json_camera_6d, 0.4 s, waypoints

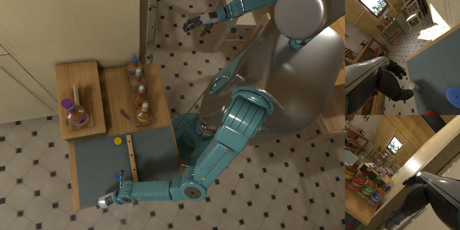R 109 -417 1066, -59 34 73, -78 0 -63, 96, tips 15 -12 123, 21 106 124, 4 106 125. L -300 395 1006, -15 30 94, 87 -41 27, 43, tips 15 -18 125, 24 -76 126, 6 -76 126. Base. Camera 1194, 15 -30 -94
{"right": {"position": [0.109, -0.417, 1.066], "rotation": [0.215, 0.939, -0.268, -0.777, -0.003, -0.630], "gripper": 0.096, "thumb": [0.015, -0.012, 0.123], "index": [0.021, 0.106, 0.124], "middle": [0.004, 0.106, 0.125]}, "left": {"position": [-0.300, 0.395, 1.006], "rotation": [-0.466, -0.862, 0.200, 0.872, -0.408, 0.271], "gripper": 0.043, "thumb": [0.015, -0.018, 0.125], "index": [0.024, -0.076, 0.126], "middle": [0.006, -0.076, 0.126]}, "base": [0.000, 0.000, 0.000]}

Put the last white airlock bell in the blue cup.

{"right": {"position": [0.109, -0.417, 1.066], "rotation": [0.215, 0.939, -0.269, -0.777, -0.003, -0.630], "gripper": 0.096, "thumb": [0.015, -0.012, 0.123], "index": [0.021, 0.106, 0.124], "middle": [0.004, 0.106, 0.125]}, "left": {"position": [-0.305, 0.403, 1.036], "rotation": [-0.466, -0.860, 0.207, 0.873, -0.409, 0.265], "gripper": 0.026, "thumb": [0.015, -0.027, 0.125], "index": [0.024, -0.065, 0.126], "middle": [0.006, -0.067, 0.126]}, "base": [0.000, 0.000, 0.000]}
